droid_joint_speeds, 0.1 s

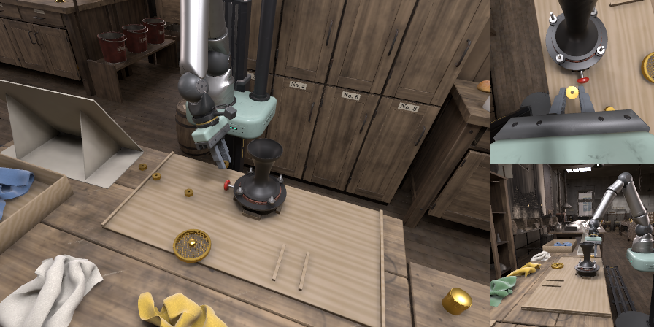R joints -9 19 9 130 43 29 74, 411 202 93, 4 41 -91, 100 -8 0, 24. Torso joints 538. Camera 1011 461 610, -74 -24 -62, -36 93 6

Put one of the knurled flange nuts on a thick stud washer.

[-0.69, -0.27, -0.02, 0.16, 0.27, -0.71, 1.43, 1.00, -0.001]
